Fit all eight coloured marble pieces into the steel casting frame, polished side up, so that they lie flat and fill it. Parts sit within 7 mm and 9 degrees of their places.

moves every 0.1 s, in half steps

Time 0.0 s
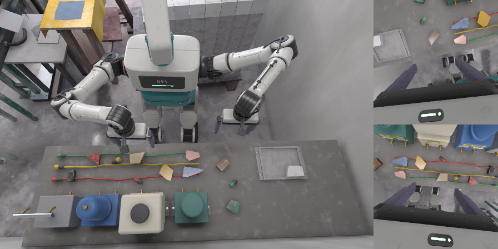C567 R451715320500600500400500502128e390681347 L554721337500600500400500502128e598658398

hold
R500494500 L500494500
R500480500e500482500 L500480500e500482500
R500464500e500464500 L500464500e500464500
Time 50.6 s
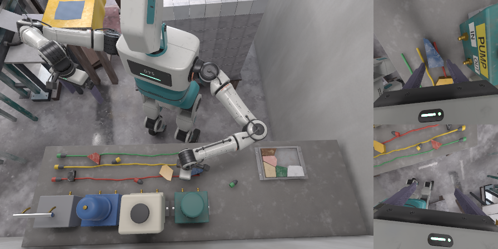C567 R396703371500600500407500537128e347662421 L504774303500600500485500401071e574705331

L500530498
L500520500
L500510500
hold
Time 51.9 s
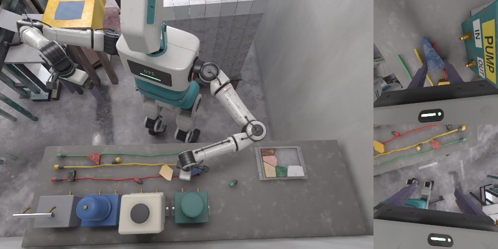C567 R396703371500600500407500537128e347662421 L505778303500600500484500401054e574706331

L500486500
L500478500
L500474500
L500474500
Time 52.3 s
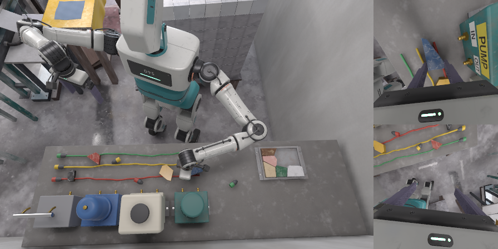C567 R396703371500600500407500537128e347662421 L505773303500600500484500401054e574705331

L500476500
L500484500
L500492500
L500496500
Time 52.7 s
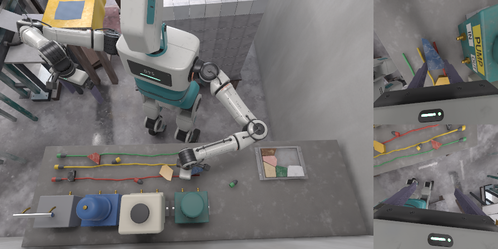C567 R396703371500600500407500537128e347662421 L505771303500600500484500401054e574704331

hold
hold
L508494500500502500500
L519486504500504500500
L547470511500512500500
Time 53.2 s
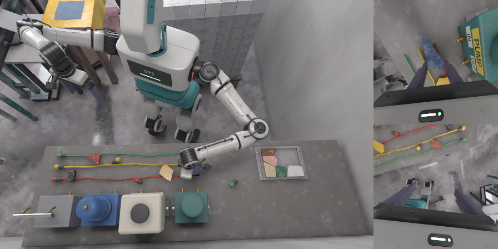C567 R396703371500600500407500537128e347662421 L506769303500600500483500402054e576703332

L576460516502522500500
L600462522502528500500
L615474527502532498500
L621486528500532498500
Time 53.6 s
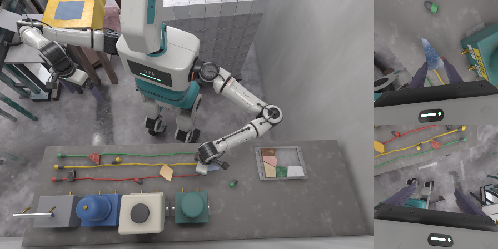C567 R396703371500600500407500537128e347662421 L527762307500600500463500407054e591697347

L621494528500532500500
L621498526502534500500
L621500526502534498500e537470597
L621498526502534498500
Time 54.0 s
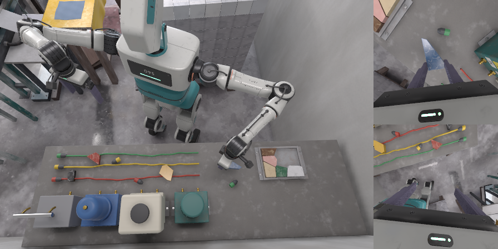C567 R396703371500600500407500537128e347662421 L554761313499600500441500419054e603689370

L621498526500534498500
L621500528500534498500
L621498528500534498500
L621498526502534498500e501486561
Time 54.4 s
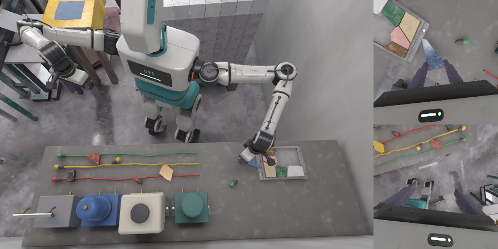C567 R396703371500600500407500537128e347662421 L581761318499600500423499437054e606683388

L623498525500534498500e499494549
L623498525500534498500e498494543
L621498526500534498500e498496531
L621500526502534498500e499502516
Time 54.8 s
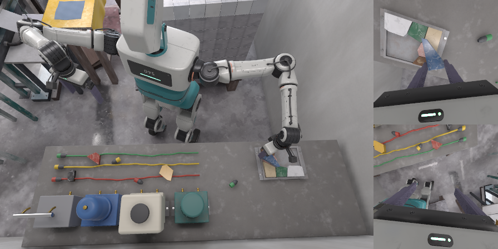C567 R396703371500600500407500537128e347662421 L607761323499600500409499458054e606682397

L621500526500534498500
L621500526499534496500
L619500526499534496500
L604508523500530498500
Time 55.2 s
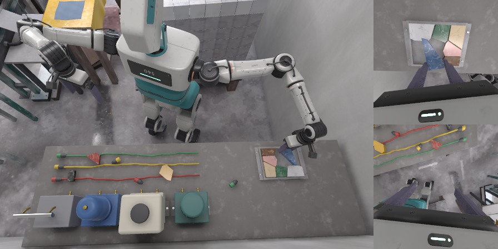C567 R396703371500600500407500537128e347662421 L634762329499600500402499483054e606683397

L587518516500524498500
L554530508499516496500
L527538503499510496500
L508530500
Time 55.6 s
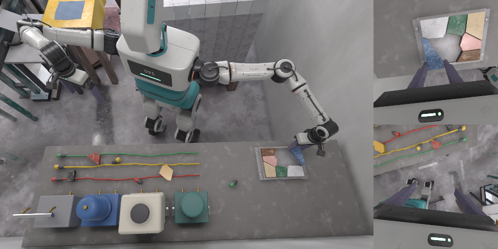C567 R396703371500600500407500537128e347662421 L647768331500600500400500496054e606686393

L502516500
L498506498
hold
hold
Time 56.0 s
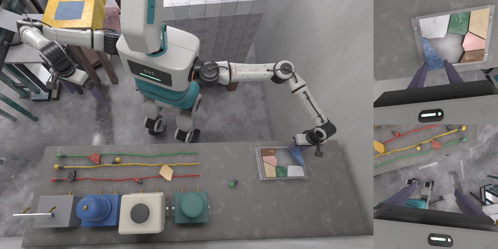C567 R396703371500600500407500537128e347662421 L647770331500600500400500496054e606686392

hold
L500500500
L500504500
L500506498
L500508498
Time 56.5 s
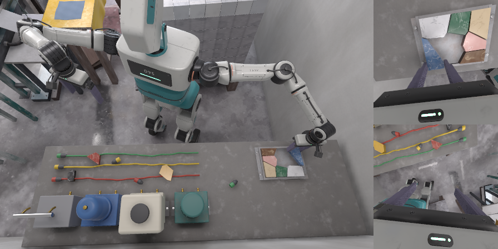C567 R396703371500600500407500537128e347662421 L647771331500600500400500496054e606687392

L500508500
L500508500
L500508500
L500508500
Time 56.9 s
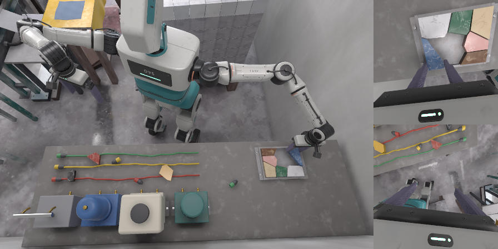C567 R396703371500600500407500537128e347662421 L648773331500600500400500496054e606687391

L500508500
L502508500500502500500
L504508499
L502508502500502500500
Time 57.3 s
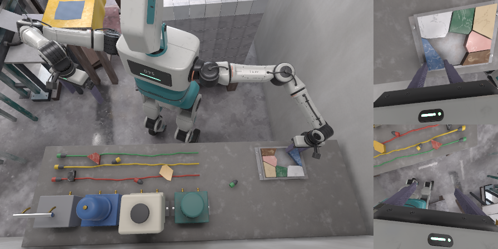C567 R396703371500600500407500537128e347662421 L648776331500600500400500497054e606688390

L500506502
hold
hold
L500500500500500500514
L500500500500500500508
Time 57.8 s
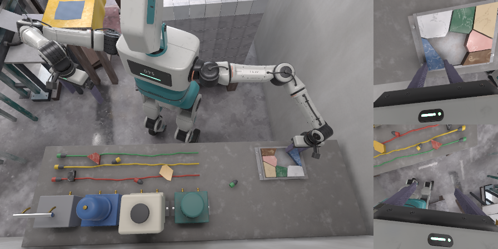C567 R396703371500600500407500537128e347662421 L648776331500600500400500497055e606688390

hold
hold
hold
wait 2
L500494500
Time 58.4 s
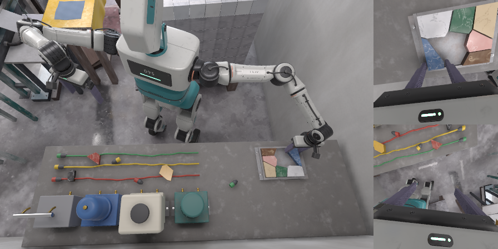C567 R396703371500600500407500537128e347662421 L648776331500600500400500497062e606688390

L498486500
L491466498
L479448496500502500522
L449442491
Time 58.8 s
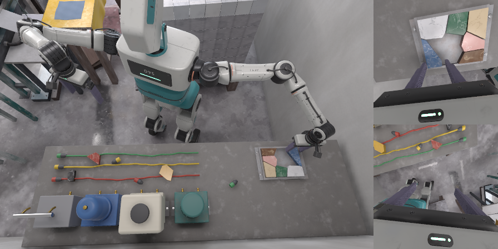C567 R396703371500600500407500537128e347662421 L646769331500600500400500498062e606686393

L419446483500504500500e498486531
L398464477
L385482475500504502500
L379494474500506502500
